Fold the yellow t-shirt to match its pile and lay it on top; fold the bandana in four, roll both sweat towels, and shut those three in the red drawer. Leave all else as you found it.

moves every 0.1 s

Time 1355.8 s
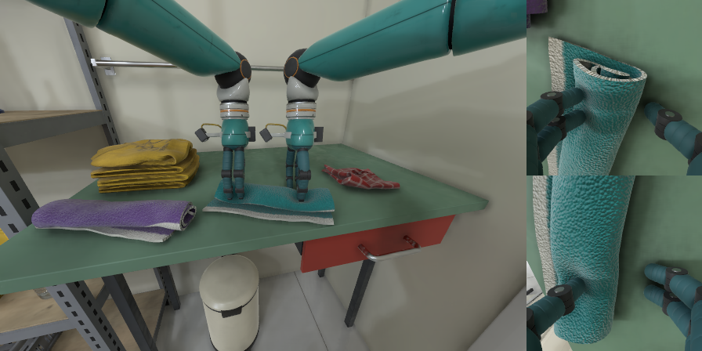C524 R522549340500598483500517598057t500463645i512537647m488537647e564478290 L486548341500599483500517599057t500538645i512463647m488464646e452472288 E500524

R500500497t500511501i500488500m500488500 L500500497t500488500i500512499m500511500
R500499494t500503500i500497499m500497499 L500500494t500497500i500503500m500502501
R500499494t500502500i500498500m500497500 L500499495t500498500i500502500m500501500
R500500495t500501500i500499500m500499500 L500499496t500495500i500505500m500505500e497492501
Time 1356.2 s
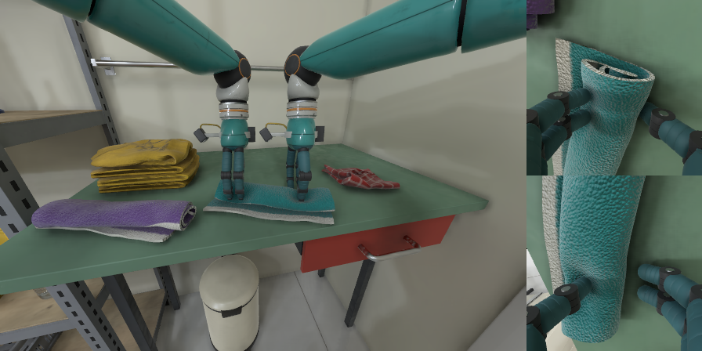C524 R522548338500599483500517599045t500469645i512531646m488531647e566477290 L486548340500599483500517599046t500532645i512469646m488469647e449470288 E500524

R500500496t500506499i500495499m500495499e504496501 L500499496t500495500i500505500m500505500
R500500496t500502500i500497500m500497500 L500499496t500495500i500505500m500505500
R500499497t500501500m500498500 L500499497t500497500
R500500497t500505499i500496499m500496499 L500498497t500492498i500505499m500505499
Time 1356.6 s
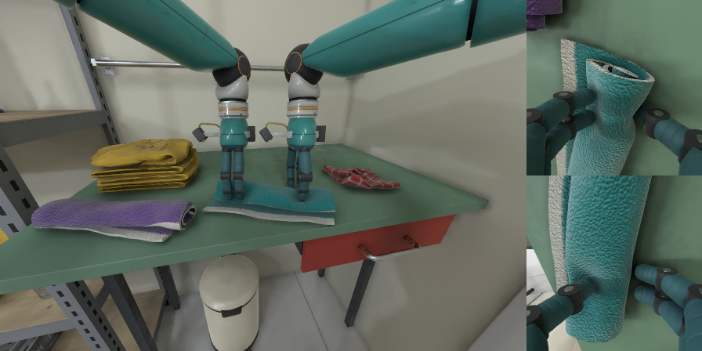C524 R522548336500599483500517599038t500473645i512528646m488527646e568476290 L486547338500599483500517599035t500526646i512474646m488474647e448467288 E500524

R500500497t500500501i500499500m500499500 Lt500490497i500507498m500507498
Rt500504499i500496499m500496499 L500499499t500494498i500505499m500505499
Rt500499500i500500501m500500501 Lt500498500
Rt500503500i500497500m500497500 Lt500501501i500501501m500501501
Rt500504499i500496499m500497499 Lt500501501i500500501m500500501
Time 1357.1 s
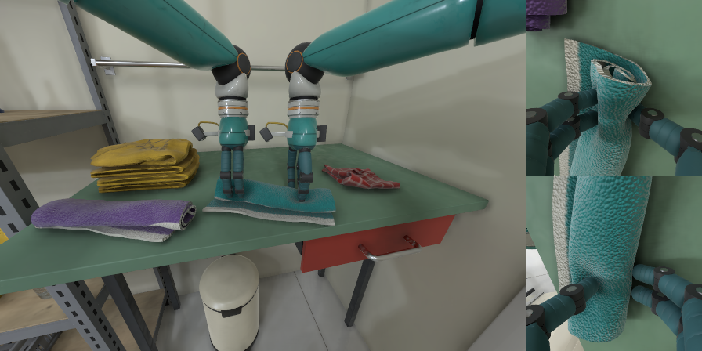C525 R522547335500599483500517599032t500476644i512525646m488524646e569476290 L486546337500599483500517599024t500520644i512479646m488479646e447466288 E500524

Ri500497499m500497499
Rt500502500m500498500
Rt500500501i500500501m500500501
R500500500499500500500t500501501 Lt500500501
R500501499496500500500t500505499i500496499m500496499
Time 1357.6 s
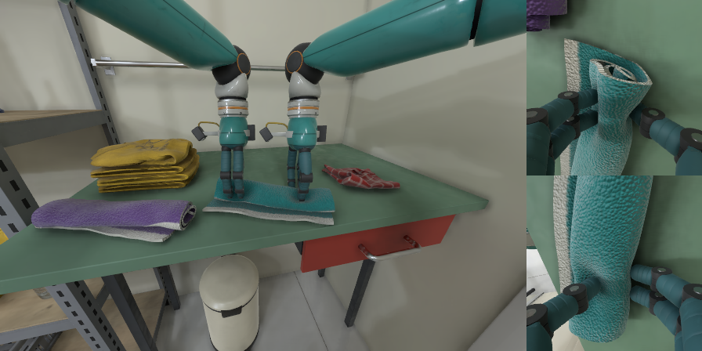C525 R522547335500598482500518598027t500478645i512523646m488522646e569476290 L486546337500599483500517599026t500522645i512478647m488478647e447466288 E500524

R500501498493500500500t500509497i500492498m500492498
R500501498495500500500t500509497i500492498m500492498
R499501499498500500500t500507498i500494499m500494499
Rt500506499i500496499m500495499
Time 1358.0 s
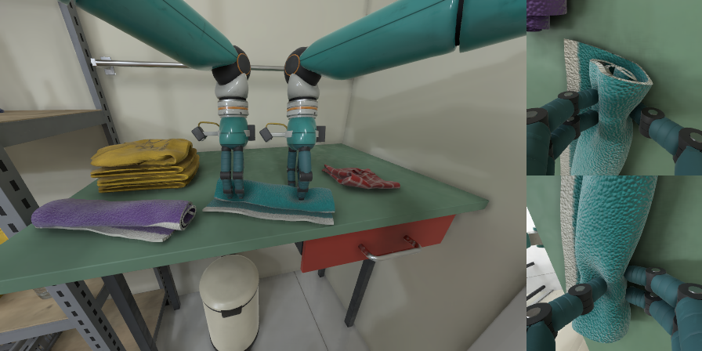C525 R521548334500597476500524597015t500485643i512517645m488517645e565477290 L486547337500599483500517599026t500522646i512478647m488478647e447466288 E500524

R500500500501500500500t500505499
R501499500505500500500t500503499i500498500m500497500 L500498500504500500500
R501497500510500500500t500502500i500499501m500498501 L500496500509500500500
R500496499514500500500t500501501i500500501m500499501 L500494500513500500500
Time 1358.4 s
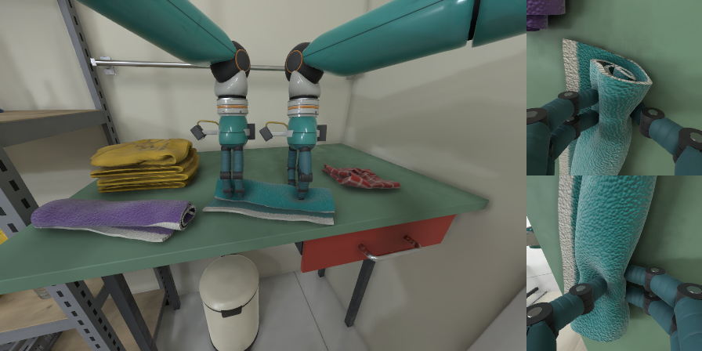C525 R522547335500599483500517599015t500484644i512517645m488517646e570475290 L486546337500599489500511599027t500522646i512478647m488478647e444463288 E500524

R500496499516500500500t500500501m500499500 L501495499514500500500
R500496500516500500500 L501495499515500500500
R500496500517500500500e520486496 L500496499515500499500m500501500
R500496500518500500500e518486496 L500496499515500499500e495475494
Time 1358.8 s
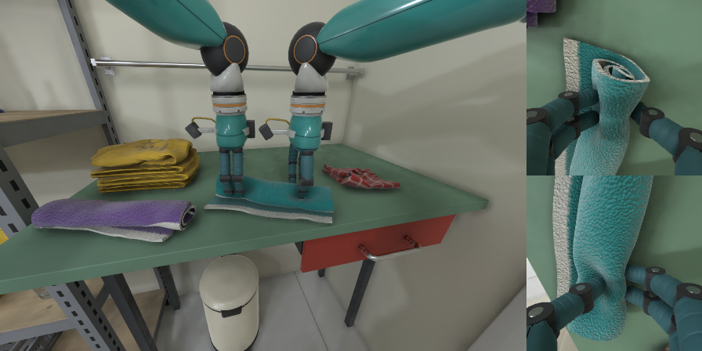C525 R522545335501600508500492600017t500484645i512518646m488517646e580470288 L486544338500599512500488599026t500522646i512478646m488478647e437452286 E500524

R500497500517500500500m500499500e516489495 L500497499516500500500
R501498499516500500500t500499500m500500501 L501497499515500500500
R500498500516500500500 L501499499514500499500i500501500
R500499500515500500500 L501500499513500499500
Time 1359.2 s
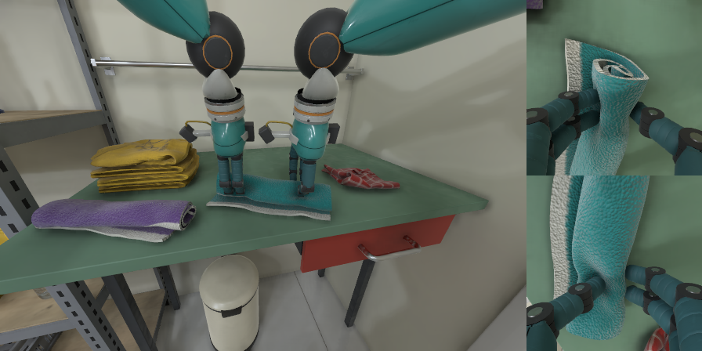C524 R522544336501594533500467594018t500482645i512518646m488517647e586467287 L486543338500594534500466594026t500522646i512478646m488479647e438443283 E500524

R500500500512500501500i500500501m500500499 L500500498510500500500e503492498
R500500500507500500500t500501500 L501499499506500500500
hold
hold
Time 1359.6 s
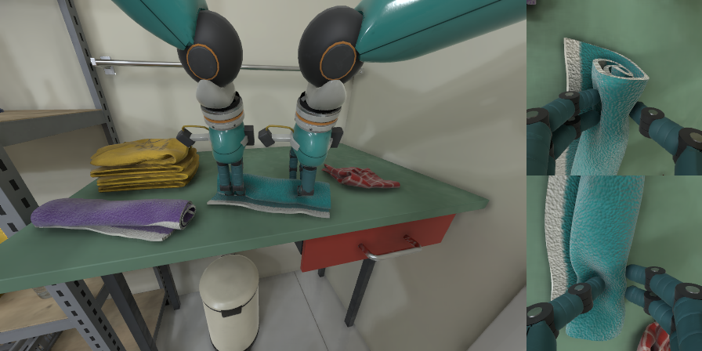C525 R521543336500590544500456590018t500482645i512518647m488518646e588466286 L486542338500590544500456590026t500522646i512479646m488479647e439440283 E500524

Ri500499499
hold
hold
R500501499505500500500 L499501499505500500500
R500501499510500500500 L499501499509500500500
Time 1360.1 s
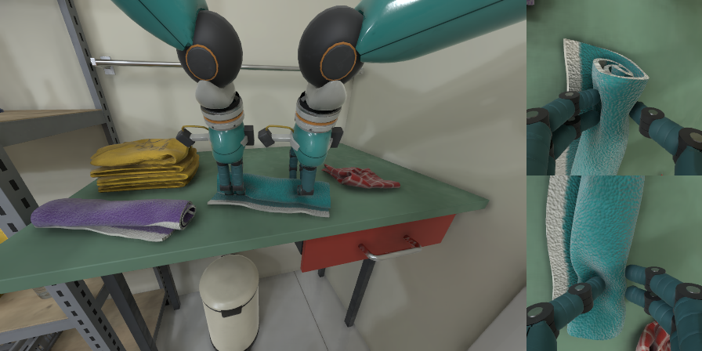C525 R521543336500589546500454589018t500483645i512518647m488518646e588467286 L486542338500589546500454589026t500522646i512479646m488479647e440440282 E500524

R500500499512500500500 L500501498512500500500
R500500499513500500500 L500501498513500500500
R500501499514500500500e501505499 L500502498514500500500
R500501500515500500500 L500501499515499499500
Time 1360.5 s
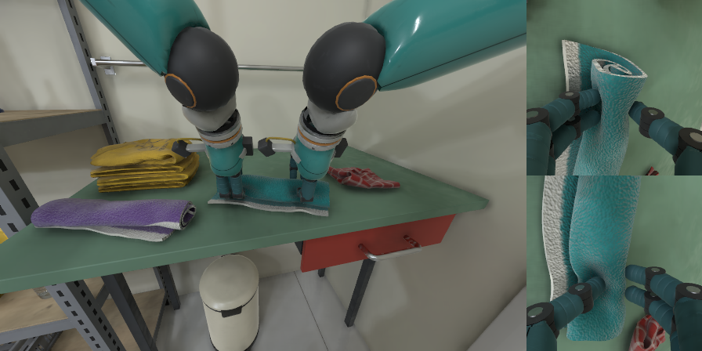C525 R522543336501578563500437578018t500483645i512518647m488518646e589469286 L486543337500578563501437578026t500522646i512479647m488479647e440442283 E500524

R500501500516500500500 L500501498516499499500
R500502499516500500500 L500502498516500500500
R499501499516500500500 L500502499516500500500
R499500500515500500500e496513501 L500502499515500500500
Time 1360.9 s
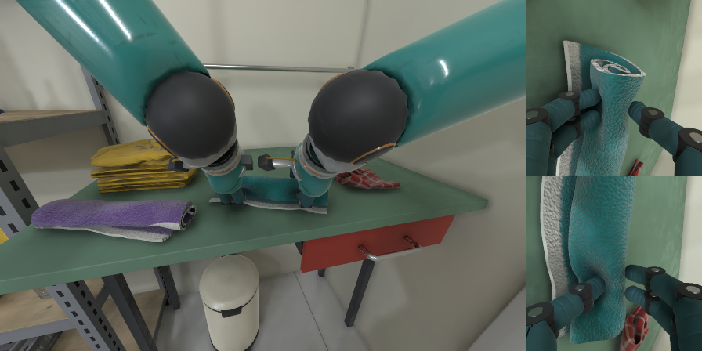C525 R522543336501561579500421561018t500483645i512518647m488518646e588475286 L486543337500561579500421561026t500522646i512479647m488479647e441449285 E500524

R500501500515500500500 L500502499515500500500
R500500500514500500500 L500502498514500499500
R500501499513500500500 L500502498513500499500
R500501500511500500500 L500501499511500500500
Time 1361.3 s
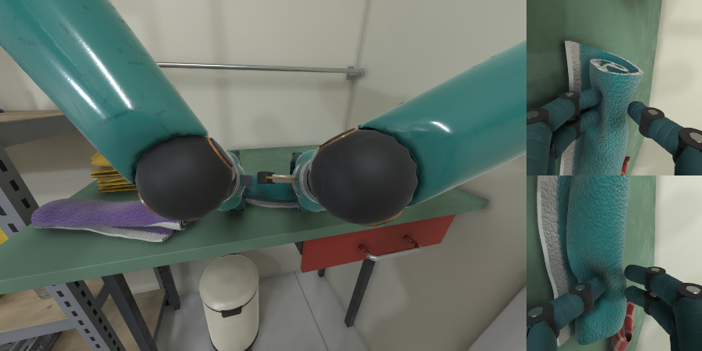C525 R522543336500543590500410543018t500483645i512518646m488518646e587481286 L486543337500543590500410543026t500522646i512479647m488479647e444457287 E500524

R500501500507500500500e496505500 L500501500507500500500m500501500
R500500500t500496500i500501500m500501500
hold
Lt500499500
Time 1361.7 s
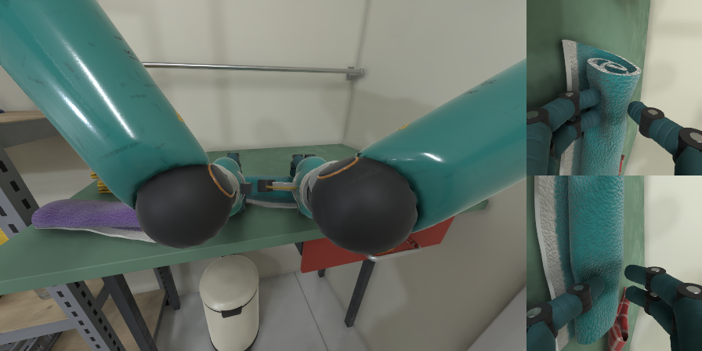C525 R522543336500537593500407537020t500481645i512518646m488518646e585483286 L486543337500537593500407537025t500522646i512479647m488479647e445460287 E500524

Ri500501500m500501500
Rt500498501
R500498502497500500500t500489501i500509500m500509500 L500498502497500500500t500501500i500499500m500498500
R500495505491500500500t500477500i500517500m500517500 L500494505491500501500t500510500i500491500m500490500
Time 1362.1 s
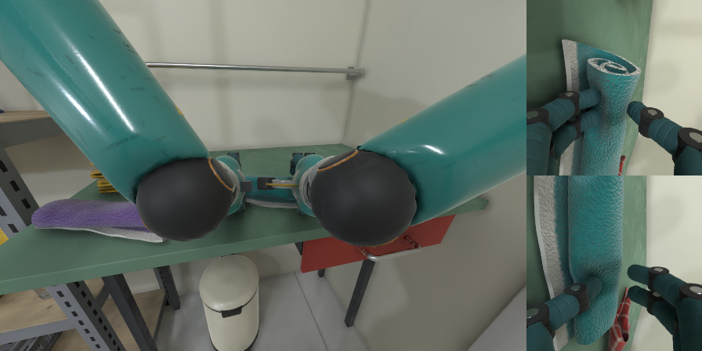C525 R522543337500541591500409541030t500476645i512523646m488523646e586482286 L486543338500541591500409541026t500522646i512478647m488478647e444459287 E500524

R500495506486500500500t500469499i500521500m500521500 L500493507486500501500t500519500i500482500m500482500
R501498506484500500500t500472498m500516500 L500496508484500500500t500519500i500481500m500481500
R501499507483500500500t500480498i500509500e504479501 L500498507483500500500i500487500m500487500
R501502506482500500500t500484498 L500498507483500501500e498477495
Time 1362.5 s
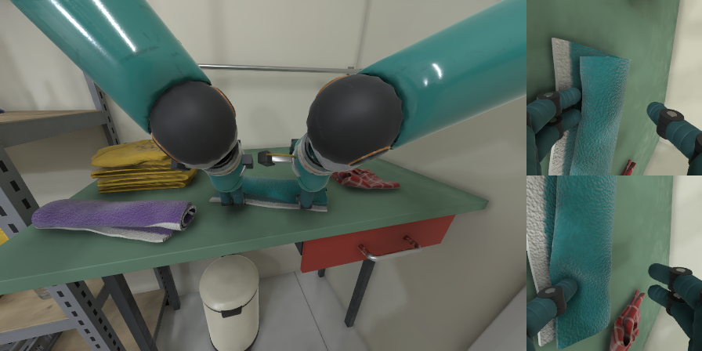C524 R522541340500561579500421561070t500454644i512541647m488541647e588474286 L486541340500561579500421561065t500542646i512459647m488459647e440449285 E500524

R500503506482500500500t500487499 L500498508483500501500
R501503506482500500500 L501498508483500500500
R501503506483499500500t500491500 L500499508484500500500
R501503507484500500500t500493501 L500499508485501500500e498496498
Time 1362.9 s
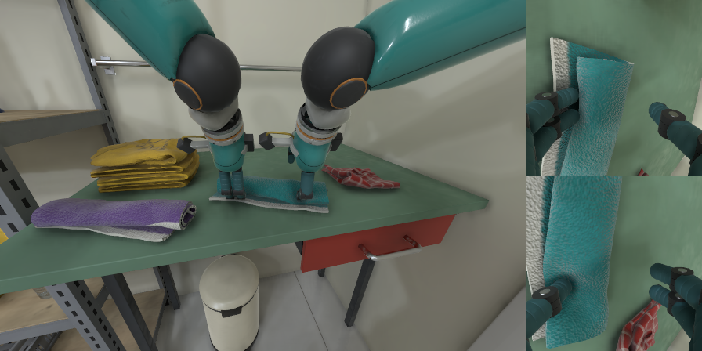C524 R522541342500579561500439579075t500450644i512542647m488542646e588468286 L486541343499579562500438579067t500543646i512458647m488458647e441442283 E500524

R501503507485500500500t500495501 L500500508485500500500e495502500
R500504507486500499500t500498501 L500501508486500500500
R500505507486500499500t500501501 L500502507486500500500
R501503507486500500500t500502501 L500502506486500501500
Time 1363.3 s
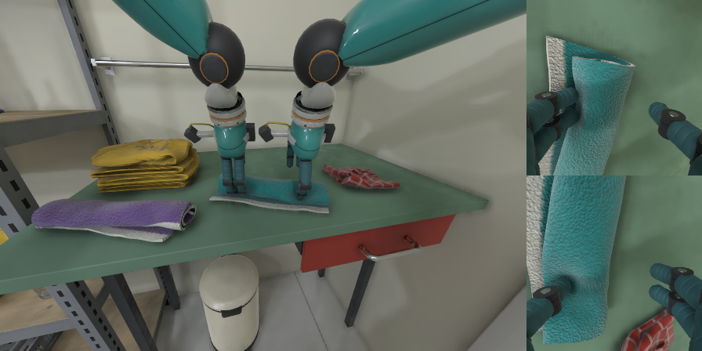C524 R522543345500590543500457590076t500449645i512542647m488542646e584466287 L486542346500590543499457590067t500543646i512458647m488458647e440444284 E500524

R501504507485500500500t500503501 L499504506485500501500
R500505507484500500500t500504501 L499505505483500500500
R500505506483500500500t500505501 L499506505483500500500
R500506505483500500500t500505500 L500507504483501501500
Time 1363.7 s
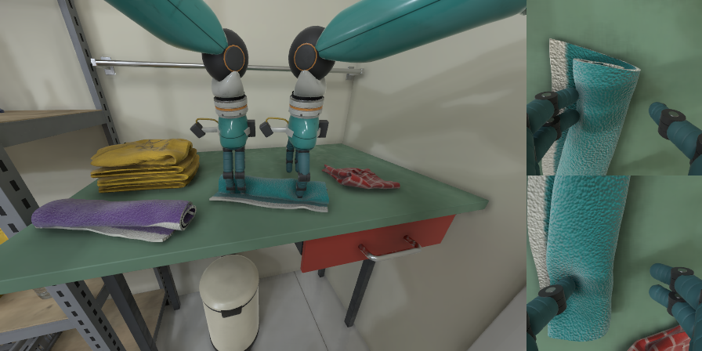C525 R522545346500598519500481598071t500454646i512542647m488542646e578469289 L486544348500598519499481598067t500543646i512458647m488458647e440454286 E500524

R500506504484500500500t500504500 L500507503483501501500
R500506504484500500500t500503500 L499507503483500500500
R500505503485500500500t500503500 L499507502485500500500
R499505502486500500500 L499506501489500500500
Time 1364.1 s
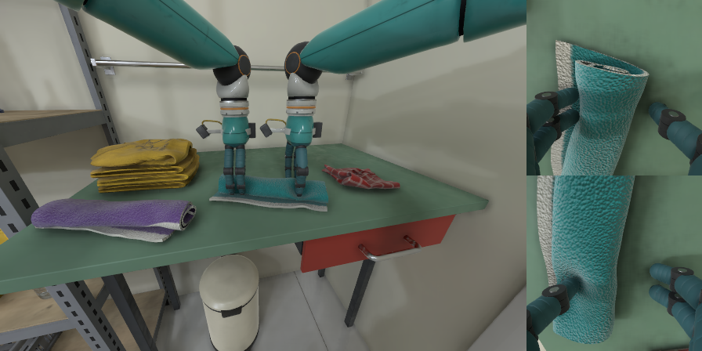C525 R522547347500600494500506600068t500457646i512542647m488542646e565475290 L486547348500600495500505600067t500543646i512458647m488458647e449468288 E500524

R500504502490500500500 L499504501492500501500
R500503501495500500500 L499502500495500501500
R500501500498500500500
R500501500
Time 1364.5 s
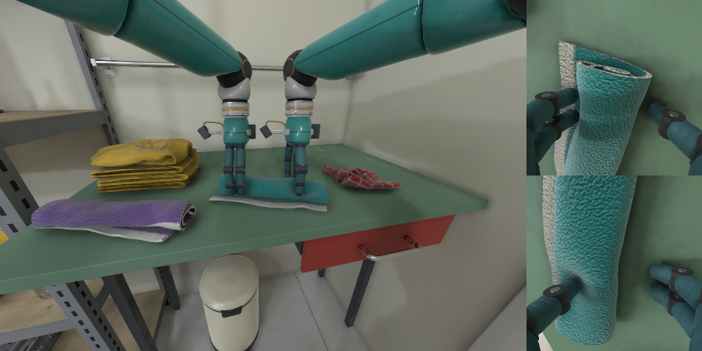C525 R521548347500599486500514599067t500458646i512542647m488542646e555478289 L486547348500599489500511599067t500543646i512458647m488458647e457475287 E500524

L500501501500500500500
Rt500500499
hold
Rt500499499
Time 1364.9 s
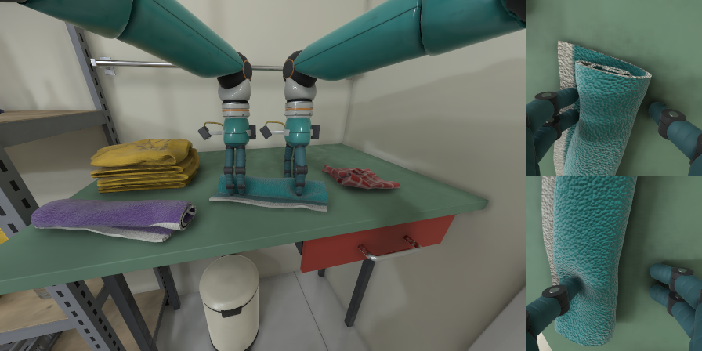C525 R521549347500599487500513599067t500458645i512542647m488542646e555478289 L486548348500599489500511599067t500543646i512458647m488458647e458475287 E500524

R500500499t500505500i500495500m500495500
R500500495499500500500
R500500494t500505501i500495500m500495500
R500500495499500500500t500505500i500495500m500495500
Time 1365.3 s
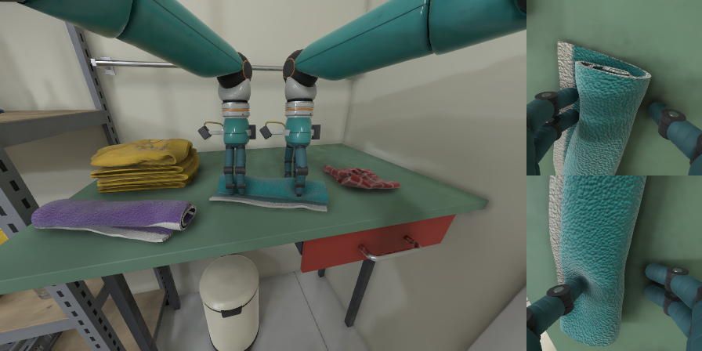C525 R521548345500599486500514599057t500463645i512537647m488537647e557478290 L486548348500599489500511599067t500543646i512458647m488458647e458475287 E500524

R500500497t500504500i500495500m500495500
R500500498499500500500t500501500i500499500m500499500
R500500500498500500500t500505499i500496499m500496499
R500499500496500500500t500502500i500498500m500498500
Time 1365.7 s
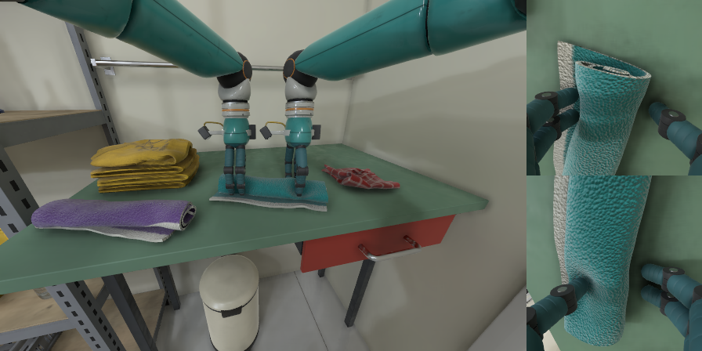C525 R521548345500599483500517599049t500467645i512533646m488533646e557478290 L486548348500599489500511599067t500543646i512458647m488458647e458475287 E500524

R500497500496500500500t500505499i500495499m500495499
R500496500497500500500t500499500i500499500m500500501
R500496500498500500500
R500496500498500499500t500498501i500501501
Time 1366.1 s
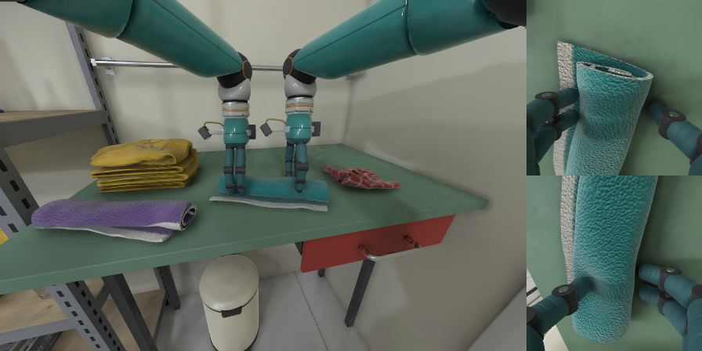C525 R522547344500598479500521598047t500467645i512531646m488532647e551479289 L486548348500599489500511599067t500543646i512458647m488458647e458475287 E500524

R500495499498500499500
R500495499
R500495499
R500495499
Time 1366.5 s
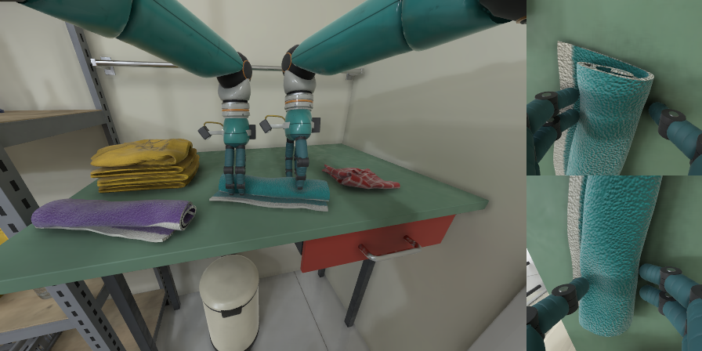C525 R522545344501597477500523597048t500467646i512532647m488533647e549478289 L486548348500599489500511599067t500543646i512458647m488458647e458475287 E500524

R500496499
hold
hold
hold
R500501497t500492500i500508500m500507500 L500500499501500500500
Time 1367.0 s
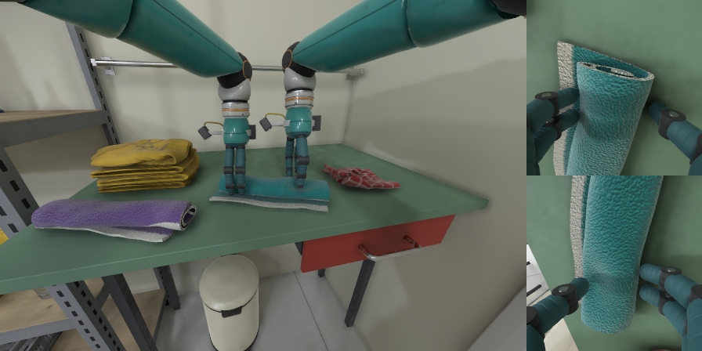C525 R522544344500597477500523597048t500467646i512532647m488533647e551477289 L486548348500599489500511599067t500543646i512458647m488458647e458475287 E500524

R500501493501500500500t500487500i500513500m500512500 L500499499
R501501493 L500499499502500500500
R501501494e513495501 L501500498
R500501496501500501500 L500499498501500500500
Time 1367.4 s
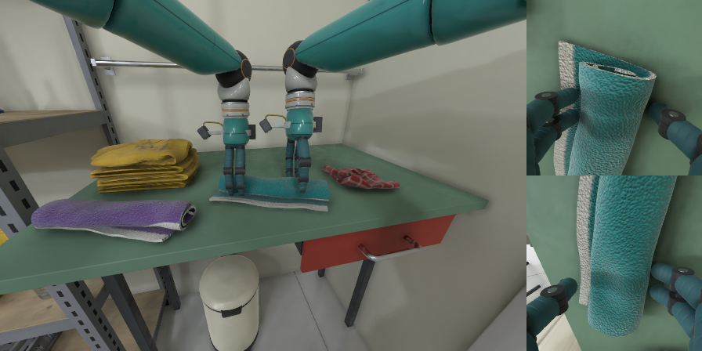C525 R522544341500598478500522598072t500455646i512544647m488544647e558476290 L486548347500600492500508600067t500543646i512458647m488458647e454472288 E500524

R500501497 L500499499502500500500
R500503498503500500500
R500504498504500500500 L500500499502500500500
R501505498506500500500 L500499499
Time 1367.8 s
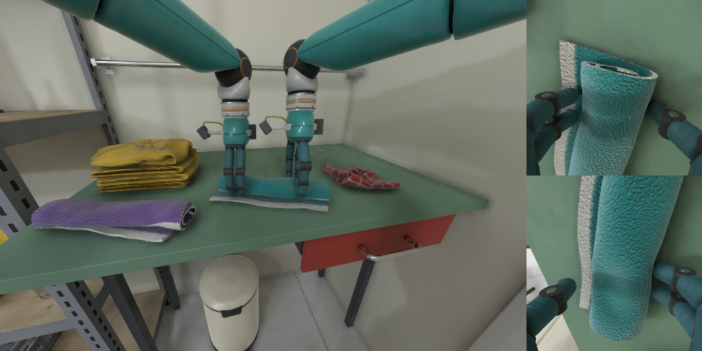C525 R521545340500598483500517598073t500454646i512544647m488544647e563475290 L486547347500600494500506600067t500543646i512458647m488458647e451470288 E500524

R500505498508500500500 L500499499502500499500e496492500
R500505498508500500500 L501500499e496492500
R500505499507500500500 L500499499501500500500e495494500
R500505499505500500500 L500501498501500500500e495496501
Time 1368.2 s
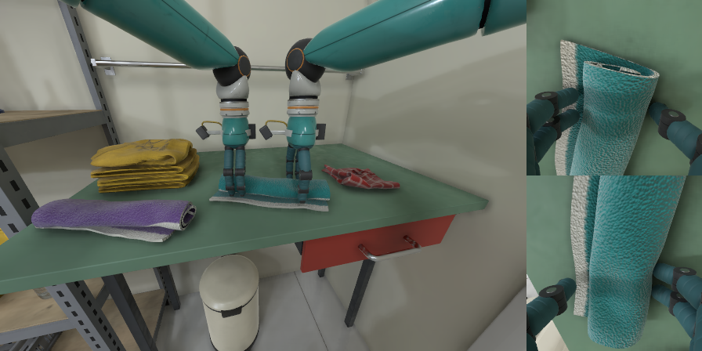C524 R521548340500600494500506600073t500454646i512545647m488544647e571473290 L486547347500600496500504600067t500543646i512458647m488458647e449467288 E500524

R500501499504500500500 L500498500502500500500e495494500
Le498497499
R500502499 L500501499
hold
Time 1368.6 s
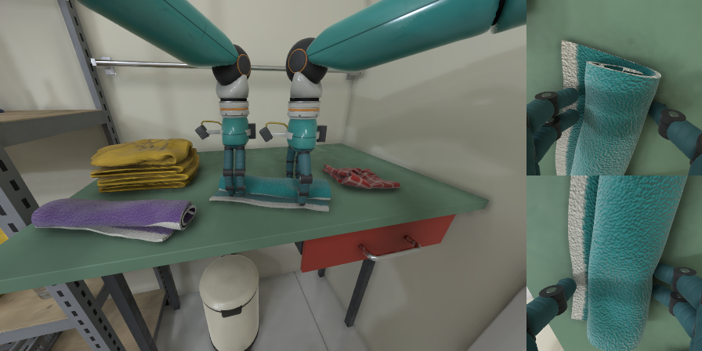C524 R522548340500600498500502600073t500454646i512545647m488544647e573473290 L486547346500600498500502600067t500543646i512458647m488458647e448466288 E500524

hold
hold
hold
R500500501499500500500t500504500i500496500m500496500 L500500500499500500500t500496500i500504500m500504500
R500500502498500500500t500512500i500488500m500489500 L500500500498500500500t500488500i500512500m500512500
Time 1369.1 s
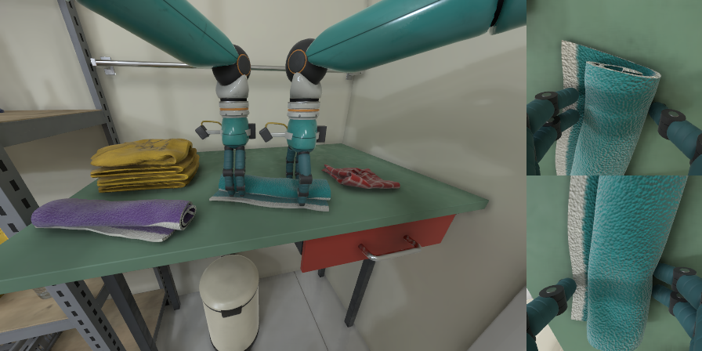C524 R521548340500600497500503600072t500455646i512544647m488544647e572473290 L486547346500600497500503600066t500542646i512459647m488459647e448466288 E500524

R500500501497500500500t500512500m500489500 L500500500498500500500i500512500m500512500
R500500501497500500500t500512500i500488500m500488500 L500500500498500500500t500488500i500512500m500512500
R500500502498500500500t500504500i500497500m500496500 L500500499497500500500t500496499i500503499m500503499
R500500502498500500500t500505499i500495499m500495499 L500500500497500500500t500491498i500506499m500506499
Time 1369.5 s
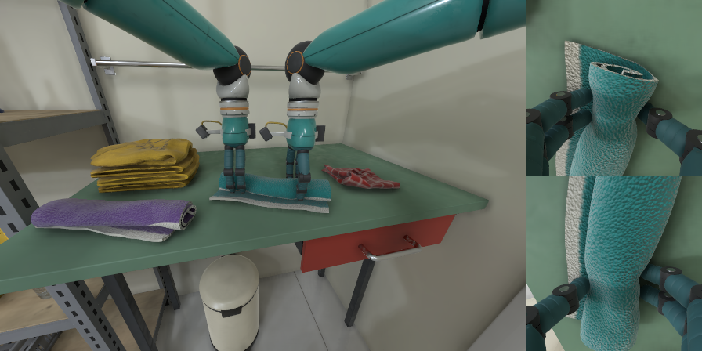C525 R521548340500600493500507600047t500468646i512532647m488532647e570474290 L486547346500600494500506600040t500529646i512472647m488471647e450468288 E500524

R500500501498500500500t500510498i500492498m500492498 L500500500497500500500t500488497i500509498m500509498
R500500501498500500500t500512497i500490498m500491498 L500501500t500489497m500509498
Rt500510498i500491499m500492499 L499501500499500500500t500492498i500507499m500508499
R500500501499500500500t500508498i500493499m500493499 L499500500499500501500t500497500m500504500
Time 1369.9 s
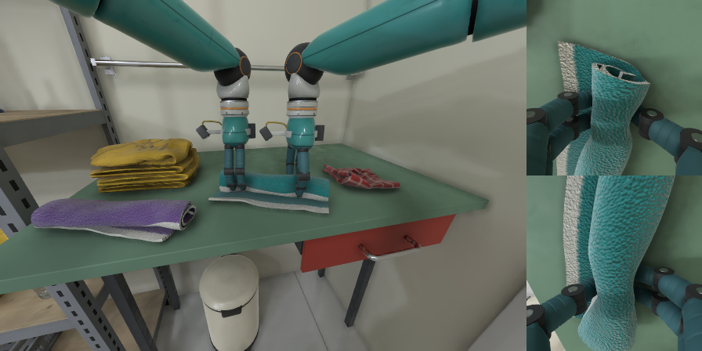C525 R521548341500600491500509600027t500479643i512523645m488523645e568475290 L486547346500600491500509600022t500518643i512479645m488479645e452470288 E500524

R500500501499500500500t500505500i500495500 L500500500t500500501i500501501m500502501
Rt500501500i500497500m500497500 L500500500499500500500m500500501
Rt500499501 Lt500500501
Ri500500501m500500501 Lt500500501
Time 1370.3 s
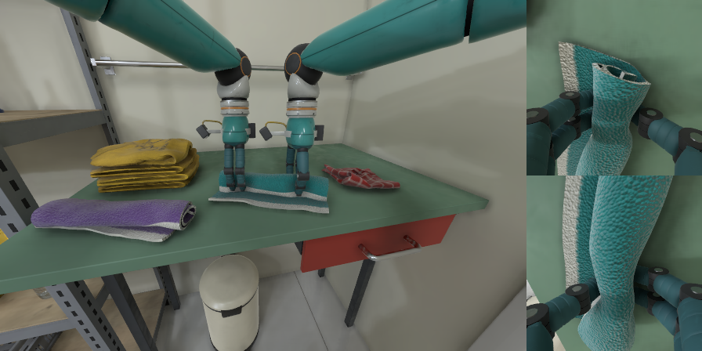C525 R521548341500599490500510599023t500481644i512520646m488520646e567475290 L486547346500599489500511599023t500520645i512480646m488479646e453471288 E500524

Rt500499501
Rt500499501m500501501
Rt500499501
hold
Lt500500499
Lt500500499
L500500501501500500500t500500501
R500499499505500500500 L500499500505500500500
R500498498510500500500t500499500 L500498498510500500500
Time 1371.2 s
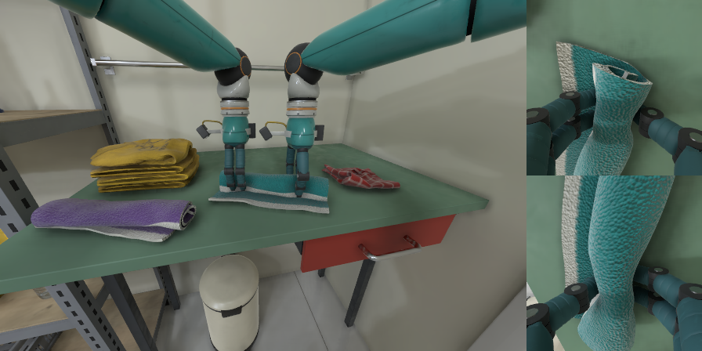C525 R521548341500600493500507600025t500479645i512520646m488521646e569474290 L486547346500600493500507600024t500521646i512480646m488479646e451469288 E500524

R500498498513500500500 L501497497513500500500t500499499
R500499497514500500500 L501497496514500500500
R501499497515500500500e520487496 L501497496515500499500e484471496
R501498498516500500500 L501497496516500499500
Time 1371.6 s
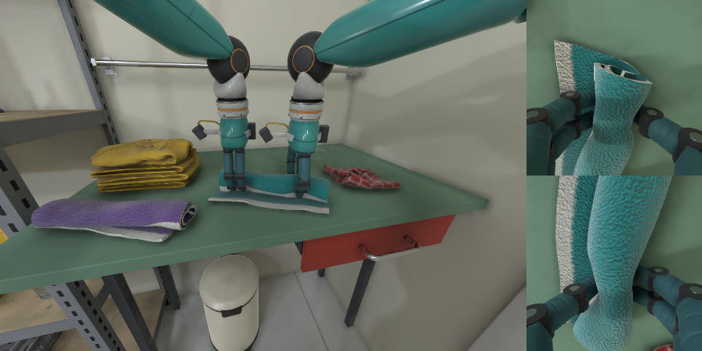C525 R522547341500599514500486599026t500478645i512520646m488521646e578470289 L486546345499599514500486599024t500521645i512480646m488479646e441457287 E500524

R500498497517500500500 L501497496517500499500
R500499496517500500500 L500499495517500500500
R500498497518500500500 L500499495518500500500e503478494
R500499498518500500500 L500499495518500500500e502486496
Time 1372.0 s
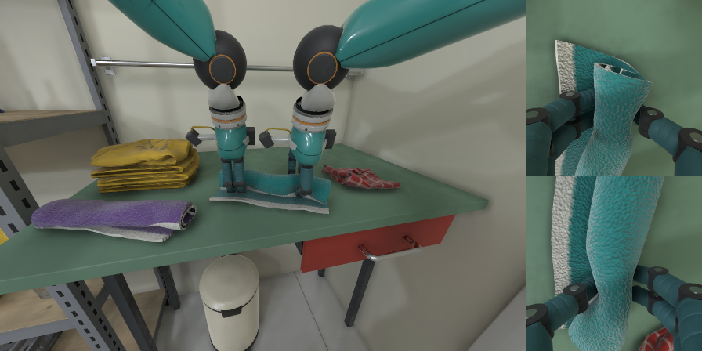C525 R522546340501592539500461592026t500478645i512520646m488521646e584466287 L486545344499592540500460592024t500521645i512480646m488479646e441446284 E500524

R500500498518500500500 L500500495517500499500e497496499
R500500498518500500500 L500500496517500499500e493505501
R500500498517500500500 L500500497517499499500
R499500498517500501500i500501500 L500499498517499499500
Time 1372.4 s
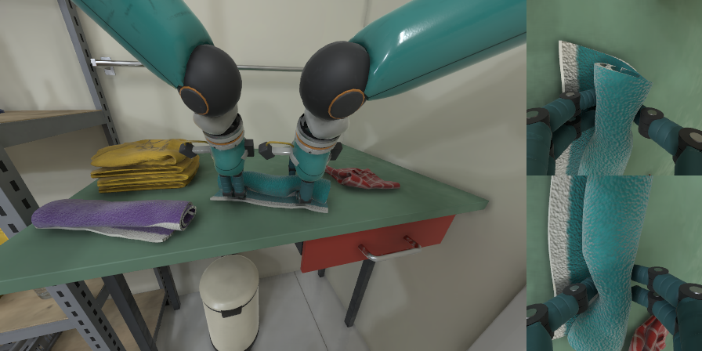C525 R522546340500578562500438578026t500478645i512520646m488521646e587468286 L486545343500579562500438579024t500520645i512480646m488479646e439446284 E500524

R500501498516500500500e500510501 L500501497516500500500
R500500498515500500500 L501501497516500500500
R499500499514500500500 L501501498514500499500
R500501499512500500500 L500500499512500499500
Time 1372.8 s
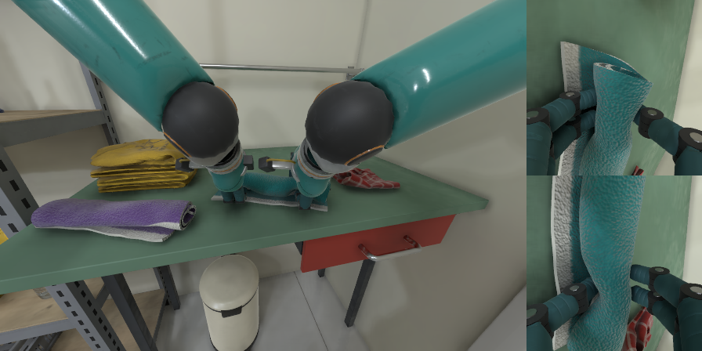C525 R522545339500562578500422562026t500478645i512521646m488521646e587473287 L486544342500562578500422562024t500520645i512480646m488479646e438452286 E500524

R500501499507500500500 L500500499507500500500
R500500500
hold
hold
hold
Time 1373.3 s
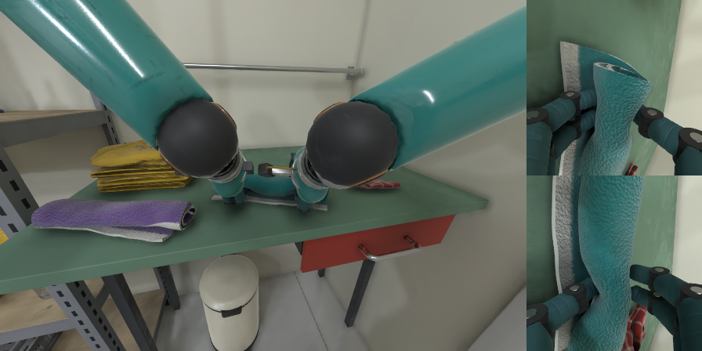C525 R522545339500557582500418557026t500478645i512521646m488521646e586475287 L486544342500557582500418557024t500520645i512480646m488479646e439454286 E500524

hold
R501499495486500499500t500499500m500501500e502484500 L499500495487500501500t500501500i500499500m500499500
R501499490473500499500t500495500i500505500m500505500e503472499 L499499490473500501500t500505501i500495501m500495501
R500498489469500500500t500491500i500509500m500509500e502473498 L500498489469500500500t500511501i500489501m500490501e496472492
